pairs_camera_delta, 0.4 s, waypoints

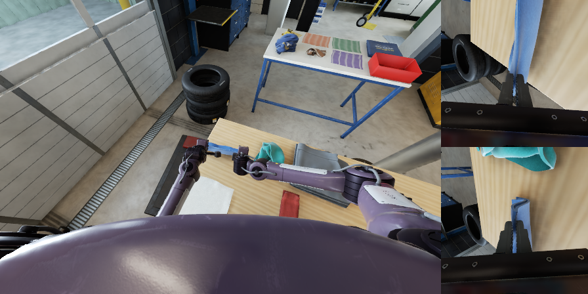R 114 36 797, 14 -17 98, -14 97 19, 5. L -77 1 819, 14 -17 98, -15 97 19, 4. Base. Head 0 58. Camera 1581, 0 -53 -85

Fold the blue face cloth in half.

R: position x=-5 y=+33 z=+7 rotation rx=+5.6 ry=+0.7 rz=-0.4 grip=+2 | L: position x=-5 y=+33 z=+7 rotation rx=+5.9 ry=+0.7 rz=-0.4 grip=-4 | base forward=+0 left=+0 turn_left=+0.0
